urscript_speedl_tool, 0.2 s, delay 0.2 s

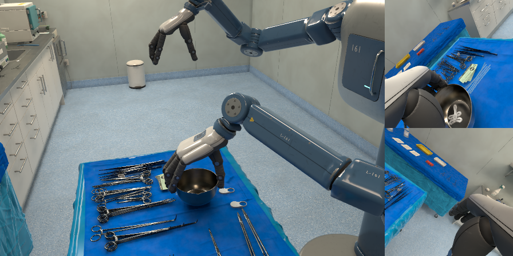R -82 329 1364, 0 100 0, -97 0 -22, 136, tips 21 -15 175, 30 148 177, 6 149 178, -18 150 173, -40 147 146. L -3 580 843, 0 100 0, 100 0 -9, 120, tips 21 3 177, 30 -140 178, 6 -137 178, -18 -134 172, -40 -136 152. Camera 655, -1 43 90, 100 3 0

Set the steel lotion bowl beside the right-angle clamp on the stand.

speedl(in_tool([0.000, 0.000, 0.000, 0.00, 0.00, 0.00]), a=5) # right
rq_move(0) # right
set_thumb([0.000, 0.000, 0.000]) # right
set_index([0.000, 0.000, 0.000]) # right
set_middle([0.000, 0.000, 0.000]) # right
set_ring([0.000, 0.000, 0.000]) # right
set_little([0.000, 0.000, 0.000]) # right
speedl(in_tool([-0.003, -0.004, 0.029, 0.00, 0.00, 0.00]), a=5) # left
rq_move(58) # left
set_thumb([0.000, 0.000, 0.000]) # left
set_index([-0.004, 0.006, 0.000]) # left
set_middle([0.000, 0.000, 0.000]) # left
set_ring([0.000, 0.000, 0.000]) # left
set_little([0.000, 0.000, 0.000]) # left
